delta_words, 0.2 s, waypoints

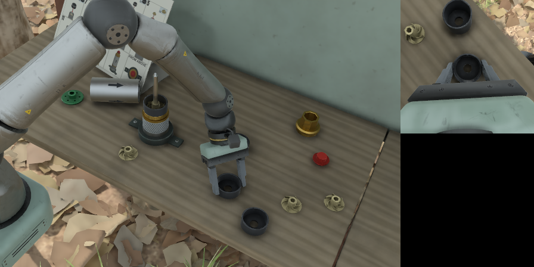R 131 944 757, 20 87 -46, -92 0 -39, 65. Base. Camera 967, 4 71 70, 100 -6 0

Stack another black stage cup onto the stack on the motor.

R up 5 away 1 close 13
